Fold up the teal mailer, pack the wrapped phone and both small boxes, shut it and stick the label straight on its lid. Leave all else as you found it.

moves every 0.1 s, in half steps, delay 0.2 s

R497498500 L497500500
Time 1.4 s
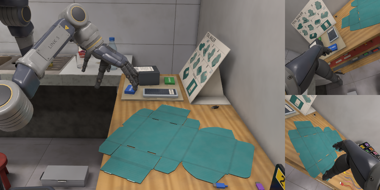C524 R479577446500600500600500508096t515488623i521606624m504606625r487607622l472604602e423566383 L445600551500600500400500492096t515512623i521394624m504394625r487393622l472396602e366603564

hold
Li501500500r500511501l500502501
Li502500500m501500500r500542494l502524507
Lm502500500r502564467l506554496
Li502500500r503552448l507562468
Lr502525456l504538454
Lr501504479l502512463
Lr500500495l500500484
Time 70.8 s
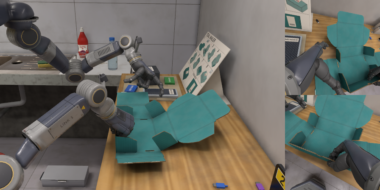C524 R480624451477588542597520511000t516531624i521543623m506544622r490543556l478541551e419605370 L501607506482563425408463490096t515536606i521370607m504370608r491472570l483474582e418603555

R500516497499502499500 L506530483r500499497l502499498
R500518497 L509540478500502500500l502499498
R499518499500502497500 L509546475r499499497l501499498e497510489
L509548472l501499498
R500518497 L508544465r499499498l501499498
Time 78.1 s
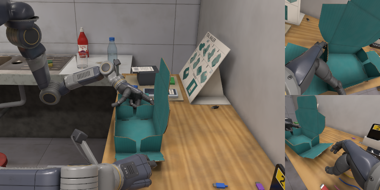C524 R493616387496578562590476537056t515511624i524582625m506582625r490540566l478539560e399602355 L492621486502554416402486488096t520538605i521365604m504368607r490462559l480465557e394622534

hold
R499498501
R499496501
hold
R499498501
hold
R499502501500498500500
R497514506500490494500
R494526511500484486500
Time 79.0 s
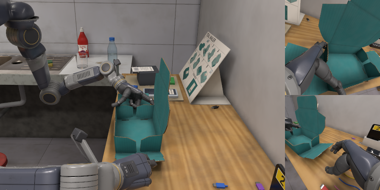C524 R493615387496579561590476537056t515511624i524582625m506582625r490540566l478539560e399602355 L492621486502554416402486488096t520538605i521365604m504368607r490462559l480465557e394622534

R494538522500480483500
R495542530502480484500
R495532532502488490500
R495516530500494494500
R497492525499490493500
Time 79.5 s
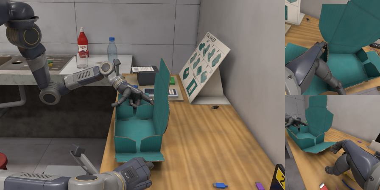C524 R492623392495579561580466549056t515511624i524582625m506582625r490540566l478539560e401605359 L492621486502554416402486488096t520538605i521365604m504368607r490462559l480465557e394622534

R498472521499484487500
R498466516499478482500e522484488
R500470511500474480500
R500474511499472479500
R500474514499470479500
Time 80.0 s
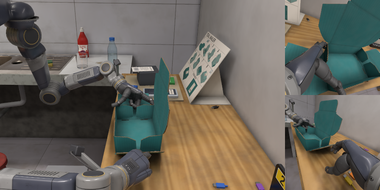C524 R492621398496579561569459559056t515511624i524582625m506582625r490540566l478539560e403605359 L492621486502554416402486488096t520538605i521365604m504368607r490462559l480465557e394623534

R501476516499470479500
R501480516501472477500
R501482518501472477500
R501484521499470479500
R502486523498470480500
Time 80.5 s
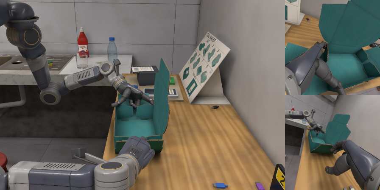C524 R492615401496581559544449574056t515511624i524582625m506582625r490540566l478539560e412600359 L492621486502554416402486488096t520538605i521365604m504368607r490462559l480465557e394623534

R502486526499470479500
R504486527499470479500
R505488528499472482500m500501500e539472509
R503488538498480486500e529480511
R500488550496488490500e518494513
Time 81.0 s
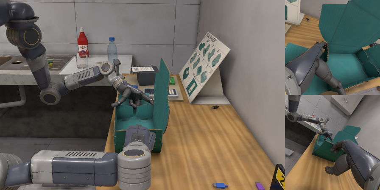C524 R493611407496582557507443582056t515511624i524582625m506582625r490540566l478539560e423595362 L492621486502554416402486489096t520538605i521365604m504368607r490462559l480465557e394623534

R496490559e510504513
R493494565499498499500
R493502565503500500500
R494512564507500502500
R494530555510500502500
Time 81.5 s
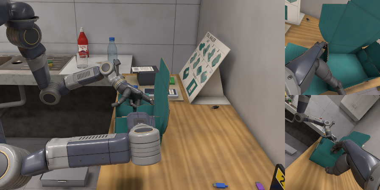C524 R494608421496583555494445583056t515511624i524582625m506582625r490540566l478539560e427593365 L492621486502554416402486489096t520538605i521365604m504368607r490462559l480465557e394622534

R496542545511500500500
R496542531511500500500
R497536517508500500500m500502501
R497522506506500500500
hold
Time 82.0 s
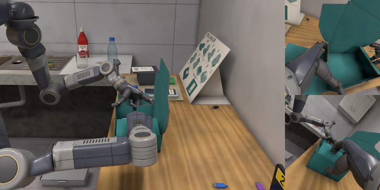C524 R493616434495578562494437578056t515511624i524582625m506582625r490540566l478539560e426600372 L492621486502554416402486489096t520538605i521365604m504368607r490462559l480465557e394622534

hold
hold
R497506506487502495500t500508500
R497510511476506492500t500512500e493496484
R496510510471506489500t500512500
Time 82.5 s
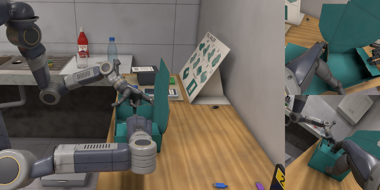C524 R493618435495576565494435576057t515511624i524582625m506583625r490540566l478539560e425602373 L492621486502554416402486489096t520538605i521365604m504368607r490462559l480465557e394622534

R497508506468504489500t500504499i500495500m500496499r500500499l501500499
R497508506466504491500t500501499m500495499r500501498l501500498
R496510507465504489500t500502499i499492500m500493499
R497512506464504488500t500503500m500496500r500501498l500500498
R497510503464502488500t500504500i500496500m500497500e513476485
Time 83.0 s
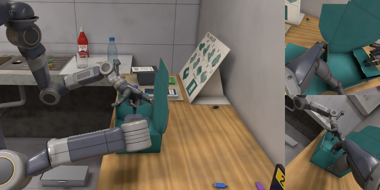C524 R492621436505591542493458591045t515520624i524580625m506580625r490540565l479539559e424600369 L492621486502554416402486489096t520538605i521366604m504368607r490462559l480465557e394623534

R499508501464502488500t500505499i500497500m500498500
R499508501468502489500t500505499i500497500m500497500
R499506501473502492500i500496500m500497500
R499504501480500497500i500496500
R499504501489500500500t500503500i500496500m500498500
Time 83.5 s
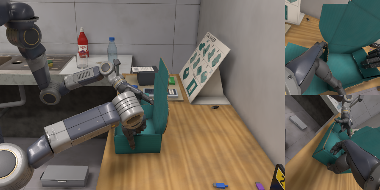C524 R492624436516598511493490599035t515525623i523575625m506575624r490541563l479539557e427594365 L492621486502554416402486488096t520538605i521366604m504368607r490462559l480465557e394623534

Rt500503500m500498500
Rt500505500i500497500m500498500r500500499
Rt501507499i500496500m500497500l500501499
Rt501508498i500495499m500496499r500500498
Rt501510498i500494499m500496499l500501498
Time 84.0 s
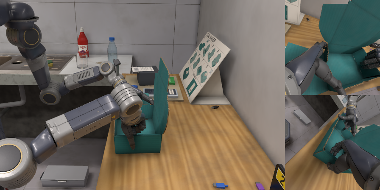C524 R492624436517598502493500600031t515526624i523572625m506572624r490541563l479539557e429592365 L492621486502554416402486488096t520538605i521366604m504368607r490462559l480465557e394623534

Rt501510498m500496499r499500498
Rt501511498i499494499l500500498
R499500499t501513497i499494499m500496499
R499500496t501514496i499493498m500496499r500501499
R499500496t501514496i499493498m500495499
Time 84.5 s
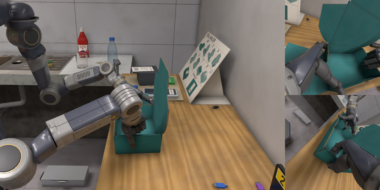C524 R492624436517598501493500600025t515528623i524569625m506568624r490541560l478540555e429592365 L492621486502554416402486488096t520538605i521366604m504368607r490462559l480465557e394623534

R499498496504500499500t502514496i499492498m500495499
R499496493511500497500m500494498
R499496490516500496500t502514496i499491498m500493498r500500499
R499496490518500496500t502515495i499490498m500492497 Ll500499499
R499498490521500496500t502515495i499489497m499491497l501501499
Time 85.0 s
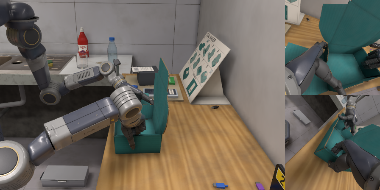C524 R492624434518598505493496600018t515533623i523567624m506566624r490542560l478540554e427593365 L492621486502554416402486488096t520538605i521366604m504368608r490462559l480465557e394623534

R500498492523500498500t502516494i499487496m499489496 Ll500498499
R499498493523500498500t502517494r500501499 Ll500498499
R499496493524502499500i499486496m499487495l500500499e480516502
R500498494523500501500t503518494i498485496r500501499
R499498496521500502500t503519493m499485494r500500499
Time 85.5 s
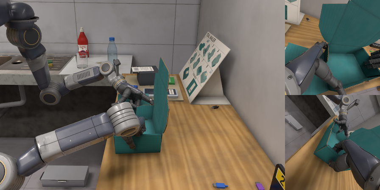C524 R492624433520595522492479598016t515536622i524567625m506566625r490542559l479541553e420600365 L492621486502554416402486489096t520538605i521366604m504369608r490462559l479463555e394623534

R499498496518500502500t503520492i498484495m500485493r500500499
R500496497514500500500
R499498499511500500500t504521491i498484494m500484492r500501499l500501499
hold
hold
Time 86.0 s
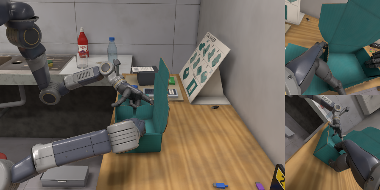C524 R493623432520589540493461592011t515538622i524564625m507565625r490542557l478541552e417603366 L492621486502554416402486488096t521538605i521366604m504369608r490462559l479462555e394623534

Ri498489496r500500499
Rt504521492i498490497m499488495
R498498504499500501500
R500498506486498505500
R500500508473496509500t504521491i498489496m498487494
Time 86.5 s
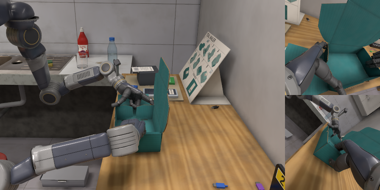C524 R493623432520588542493458591005t515540621i523559624m507561623r490543556l478542551e416604367 L492621486502554416402486488096t521538605i521366604m504369608r490462559l479462555e394623534

R500504511469496511500
R500508514467496512500t504523490i498486495m499485493
R498508513464496515500 L499506499
R498508513464496518500e556446507
R498512513463496519500
